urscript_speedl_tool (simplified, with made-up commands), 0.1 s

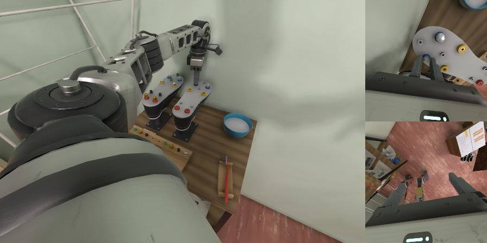R 431 267 -130, 0 100 0, 53 0 -85, 110. L 65 352 646, 0 100 0, -20 0 -98, 20. Base. Head 58 44. Camera 530, 0 70 72, 100 0 0

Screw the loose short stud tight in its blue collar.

right: speedl(in_tool([0.000, 0.000, 0.000, 0.00, 0.00, 0.00]), a=5)
right: rq_move(0)
left: speedl(in_tool([0.000, 0.000, 0.000, 0.01, 0.00, -0.05]), a=5)
left: rq_move(254)
set_base([0.000, 0.000, 0.00])
set_head([0.00, 0.00])
